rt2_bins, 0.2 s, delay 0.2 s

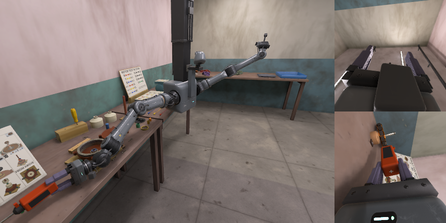R 157 -1109 874, -5 -100 -2, 2 -2 100, 43. L 444 752 1376, -26 97 3, -93 -25 26, 94. Base. Camera 821 -1148 1374, -61 70 -38, 76 65 -3

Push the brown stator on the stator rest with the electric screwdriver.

0 130 121 127 128 129 128 164 128 128 128 128 128 128 0 128 128 128
